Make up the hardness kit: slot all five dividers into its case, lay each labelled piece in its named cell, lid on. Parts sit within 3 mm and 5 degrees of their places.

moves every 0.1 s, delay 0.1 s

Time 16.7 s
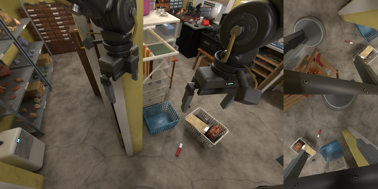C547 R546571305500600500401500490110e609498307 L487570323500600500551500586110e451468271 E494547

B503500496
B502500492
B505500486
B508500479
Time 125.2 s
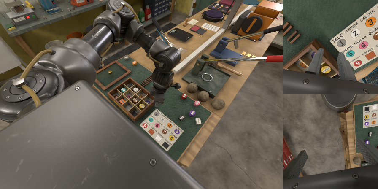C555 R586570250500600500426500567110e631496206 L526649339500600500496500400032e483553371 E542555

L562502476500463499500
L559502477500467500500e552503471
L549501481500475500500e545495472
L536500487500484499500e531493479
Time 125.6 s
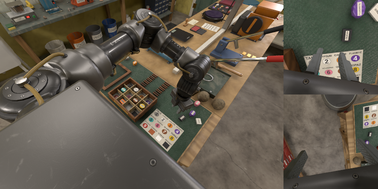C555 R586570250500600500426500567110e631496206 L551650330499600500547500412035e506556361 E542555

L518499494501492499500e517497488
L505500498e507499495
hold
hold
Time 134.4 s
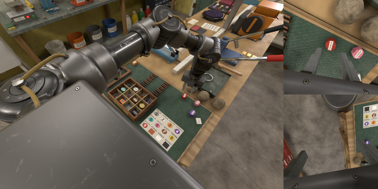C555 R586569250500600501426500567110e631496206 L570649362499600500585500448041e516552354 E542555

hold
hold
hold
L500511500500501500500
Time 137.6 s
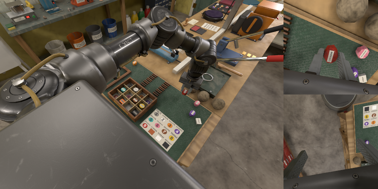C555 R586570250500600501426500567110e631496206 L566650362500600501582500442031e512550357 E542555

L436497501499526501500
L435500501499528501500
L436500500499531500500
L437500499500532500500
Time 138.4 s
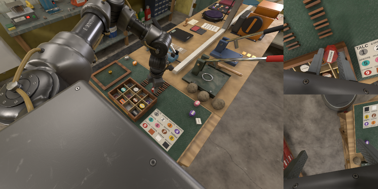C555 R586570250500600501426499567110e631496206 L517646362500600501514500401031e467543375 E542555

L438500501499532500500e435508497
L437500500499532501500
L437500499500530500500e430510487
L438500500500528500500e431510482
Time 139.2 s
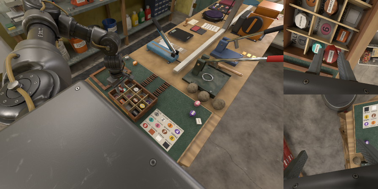C555 R587570250500600501426500567110e632496206 L467648362500600500437500423031e413549365 E542555

L494515500
L499506500
hold
hold
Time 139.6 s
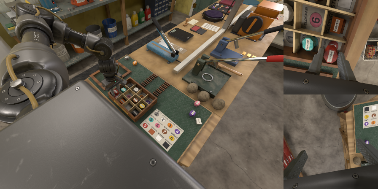C555 R586570250500600501426500567110e631496206 L461653362500600500430500428031e409552362 E542555

L500499500
hold
hold
L502499500
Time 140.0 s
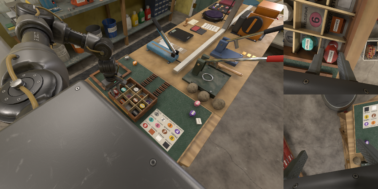C555 R587570250500600501426500567110e632496206 L461653362500600500430500428031e409552363 E542555

hold
hold
hold
L499503499
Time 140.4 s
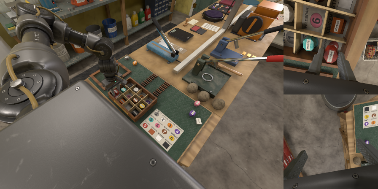C555 R586570250500600501426500567110e631496206 L461653362500600500430500428031e409552363 E542555

L499508499
L499513499
L499515500
L499514500
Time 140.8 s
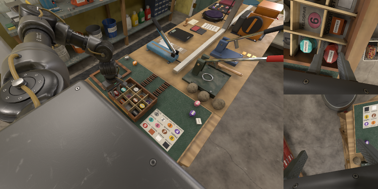C555 R586570250500600501426500567110e631496206 L461657362500600500430500428031e410553363 E542555

L500512500
L501508500
L500504499
L500501499
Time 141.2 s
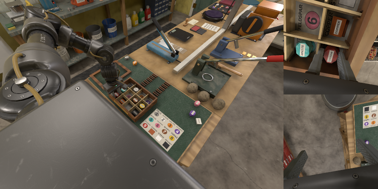C555 R587570250500600501426500567110e632496206 L461662362500600500430500428031e412555364 E542555

hold
L500500500
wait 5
L499500499
hold
hold
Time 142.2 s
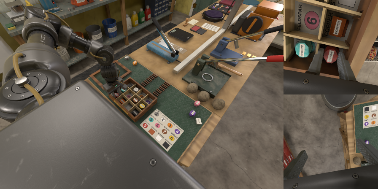C555 R586570250500600501426500567110e631496206 L461662362500600500430500428031e412555364 E542555

L500500500
hold
L500500500500500500510
L500500500500500500503
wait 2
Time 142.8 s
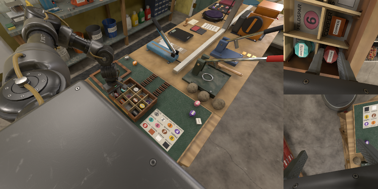C555 R586570250500600501426500567110e631496206 L461662362500600500430500428034e412555364 E542555

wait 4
L500494500
L500487500
L501478500
L506472498501498500500
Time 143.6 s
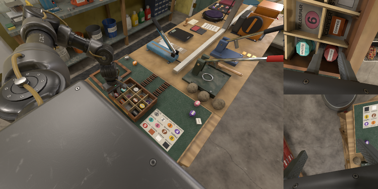C555 R586570250500600500426500567110e631496206 L461660362500600500430500428034e411554363 E542555

L522471494500492500500
L541476489500486501503
L554487486500482501500
L560497485500479500500
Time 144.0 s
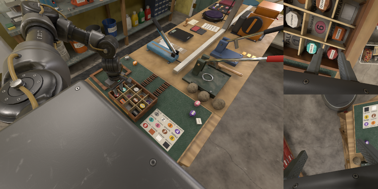C555 R587570250500600501426500567110e632496206 L469649360500600500438500421034e417551367 E542555

L561501485500477500500e571498520
L561501484500475500500
L561501484500473500500
L561501483499472500500
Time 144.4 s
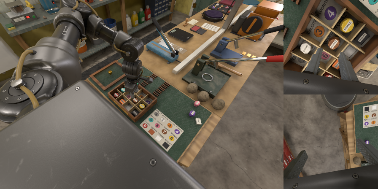C555 R586570250500600500426500567110e631496206 L493648354500600501465501406037e444550374 E542555

L561501484500472499500
L561501484500472499503
L560501484500472500500e560504489
L561500484500472500500e560501485
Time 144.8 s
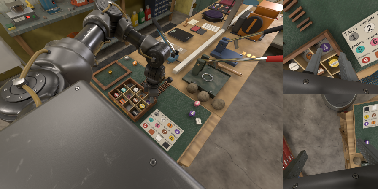C555 R586570250500600500426500567110e631496206 L519649347500600500504500400037e472553374 E542555

L561501484501472500500
L560501484501473499500
L561501484500475499500
L561501484500477499500
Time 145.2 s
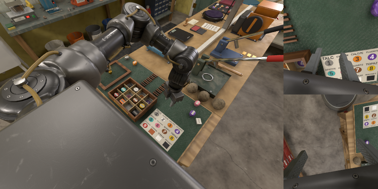C555 R586570250500600500426500567110e631496206 L544649341499600500542500409040e496554367 E542555

L559501485500479500500
L556501485500481500500e547500465
L546500487500486499500e539494469
L534499491501491499500e528494475
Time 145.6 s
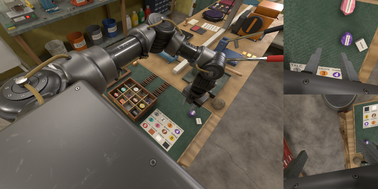C555 R586570250500600500426500567110e631496206 L568650334499600499568500427040e516556353 E542555

L518499496501495499500
hold
hold
hold
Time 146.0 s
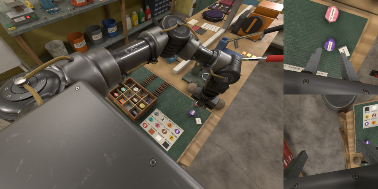C555 R586570250500600501426500567110e631496206 L577649332500600500574500433040e524555347 E542555

hold
L499511499
L499521499
L498528499
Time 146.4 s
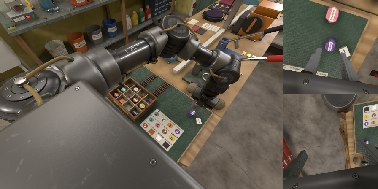C555 R586570250500600501426500567110e631496206 L577651332500600500574500433040e524556347 E542555

L499528500500500500500
L498524500
L499517500
L500509500
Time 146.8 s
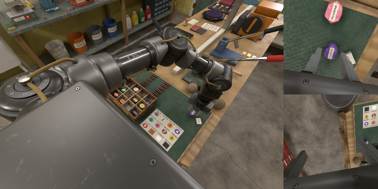C555 R586570250500600500426500567110e631496206 L577662332500600500574500433040e525564345 E542555

hold
hold
hold
L500499500500500500497
hold
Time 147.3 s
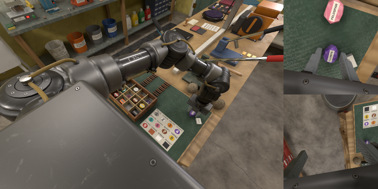C555 R586570250500600501426500567110e631496206 L577664332500600500574500433040e525565344 E542555

L500500500500500500497
hold
L499500500500500500497
hold
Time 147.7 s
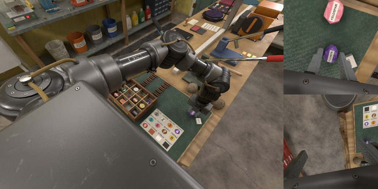C555 R586570250500600501426500567110e631496206 L577664332500600500574500433034e525565344 E542555

L500500500500500500497
hold
hold
hold
L500487500500500500496
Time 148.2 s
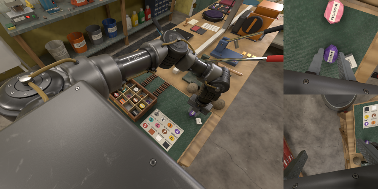C555 R586570250500600501426500567110e631496206 L577664332500600500574500433031e525565344 E542555

L498473500500501500500
L492459503500506500500
L482455505500513500500
L465466512500524500500
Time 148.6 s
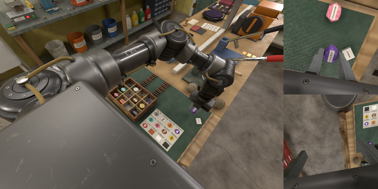C555 R586570250500600501426500567110e631496206 L574652332500600501570500429031e523559347 E542555

L450484516499533501500
L442497519499539501500e456484533
L440500520500543501500e455484529
L442500519500544501500
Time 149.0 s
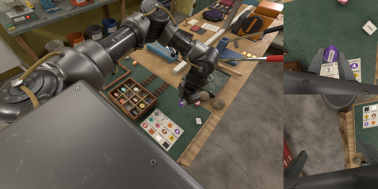C555 R587570250500600501426500567110e631496206 L555646339500600500530500404031e508549360 E542555

L442500518500545501500
L443500518499544500500
L442501519499542500500
L443504519500539500500
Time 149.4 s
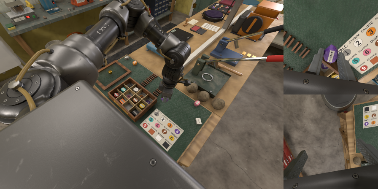C555 R586570250500600501426499567110e631496206 L531646347500600500467500405031e488544370 E542555

L449509516500533501500
L465516511500524501500e465515507
L482520506500514501500
L494515502
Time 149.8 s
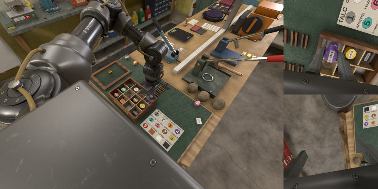C555 R587569250500600500426500567110e632496206 L513651352500600500432500427031e469546374 E542555

hold
hold
hold
hold
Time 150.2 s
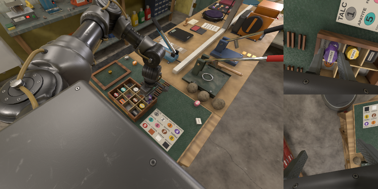C555 R586570250500600501426500567110e631496206 L512653353500600500430500428031e467549375 E542555

L500500500
L500501500
L500504500500501500500
L499508500
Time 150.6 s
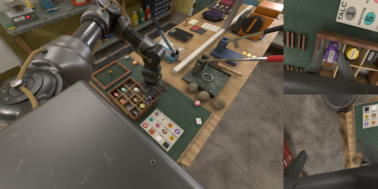C555 R586569250500600500426500567110e631496206 L512654353500600500430500428031e468549375 E542555

L499512500
L499515500
L500514500
L500512500
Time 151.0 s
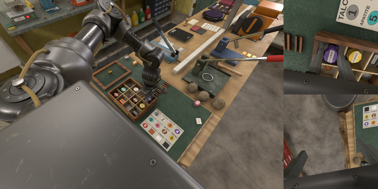C555 R587569250500600501426500567110e631496206 L512659353500600500430500429031e468552375 E542555

L500508500
L500504500
L500502499
hold
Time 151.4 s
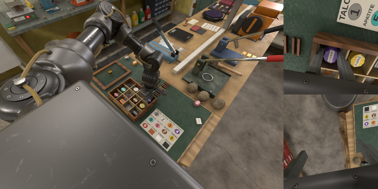C555 R586569250500600501426500567110e631496206 L512662353500600500430500429031e468555374 E542555

hold
L500500500
hold
L500500500500500500510
L500500500500500500503
hold
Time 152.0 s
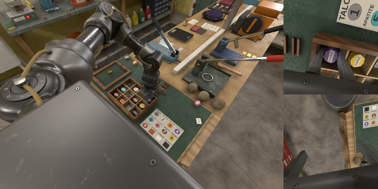C555 R586570250500600501426500567110e631496206 L512662353500600500430500429035e468555374 E542555

hold
hold
hold
L500495500
L500488500
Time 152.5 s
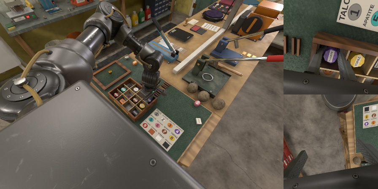C555 R586569250500600501426500567110e631496206 L512662353500600500430500429034e468555374 E542555

L501478500500499500500
L504472500500497500500
L520472499500489500500
L538475498500480500503
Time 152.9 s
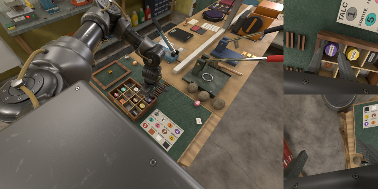C555 R587569250500600500426500567110e632496206 L514653353500600500432500426034e468550375 E542555

L551486497500472500500
L558496497500467500500
L560502497500464500500e552505485
L560502497500462500500
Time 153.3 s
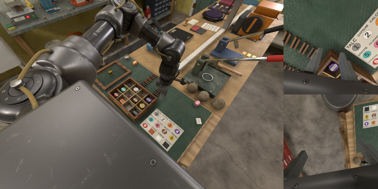C555 R586570250500600501426500567110e631496206 L534648352500600500468500405037e482548372 E542555

L559501497501461500500
L559502497501461500504
L559501497501462499500
L559502497500464499503
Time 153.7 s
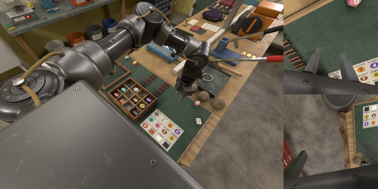C555 R587570250500600501426500567110e632496206 L559649351499600500522500402041e504552363 E542555

L559501498500467499500
L555502498501471500500
L545501498501479500500
L531501498501487500500
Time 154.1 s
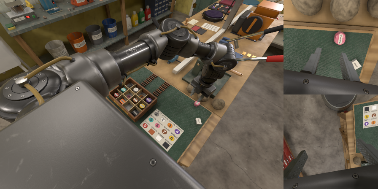C555 R586570250500600500426500567110e631496206 L582650349499600499562500422042e524557347 E542555

L517500500501494499500
L506500501501498499500
hold
hold
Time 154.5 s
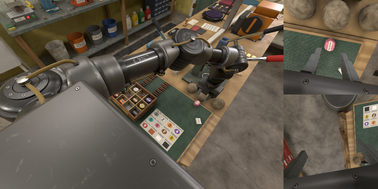C555 R586570250500600501426500567110e631496206 L588650349500600500569500427042e533560336 E542555

hold
hold
L499510499
L498520499
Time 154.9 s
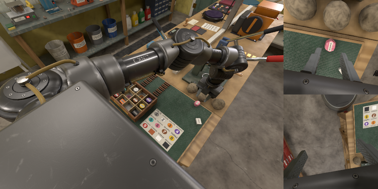C555 R586570250500600501426500567110e631496206 L588650349500600500568500427042e532560336 E542555

L498528499
L499528500
L500524499
L500517500
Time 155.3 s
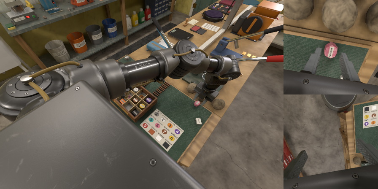C555 R586570250500600500426500567110e631496206 L588661349500600500568500427042e534567333 E542555

L500508500
hold
hold
hold
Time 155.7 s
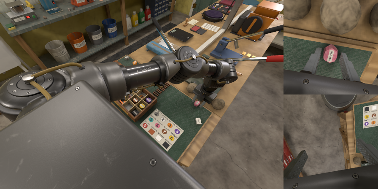C555 R586570250500600501426500567110e631496206 L588664349500600500568500427042e534570330 E542555

hold
L500500500500500500497
L500500500500500500496
hold
L500500500500500500497
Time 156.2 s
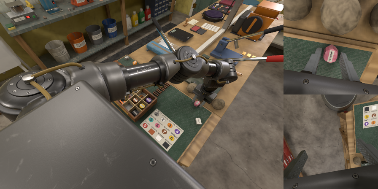C555 R586570250500600501426500567110e631496206 L588664349500600500568500427038e534570330 E542555

hold
L500500500500500500497
hold
L500499500500500500497
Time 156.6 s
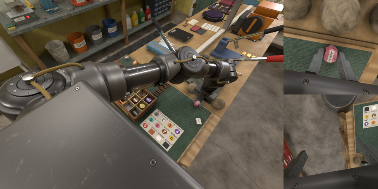C555 R586570250500600501426500567110e631496206 L588664349500600500568500427032e535570330 E542555

hold
hold
hold
hold
L500487500500500500496
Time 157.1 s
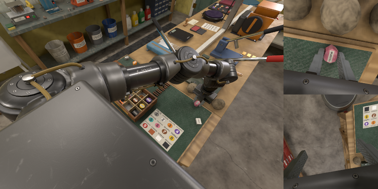C555 R586570250500600501426500567110e631496206 L588664349500600500568500427030e535570330 E542555

L498473500
L491459502500504500500
L480455503500508500500e473461543
L462467505499514500500e460462549
